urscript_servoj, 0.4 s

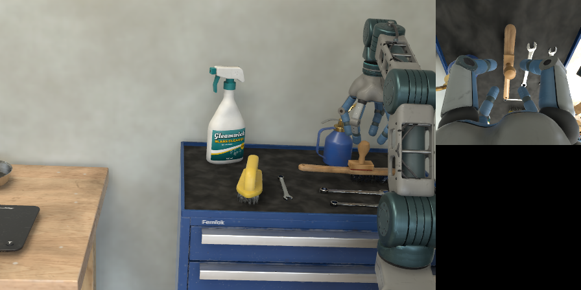R joints 101 -10 19 63 2 98 -141, 19 -561 135, 0 1 -100, 66 75 1, 69, tips 0 -44 157, 44 0 157, 0 44 157, -44 0 157. Torso joints 538. Camera 517 993 666, -7 -94 -35, -100 5 6
servoj([1.7681, -0.1800, 0.3388, 1.1075, 0.0314, 1.7061, -2.4661])
rq_move(145)
set_thumb([0.000, -0.044, 0.157])
set_index([0.044, 0.000, 0.157])
set_middle([0.000, 0.044, 0.157])
set_ring([-0.044, 0.000, 0.157])
set_torso([0.538])

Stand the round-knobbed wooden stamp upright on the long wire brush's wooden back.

servoj([1.7473, -0.1505, 0.2912, 0.9510, 0.0151, 1.9116, -2.4576])
set_thumb([0.000, -0.044, 0.158])
set_middle([0.000, 0.044, 0.158])
set_ring([-0.045, 0.000, 0.158])
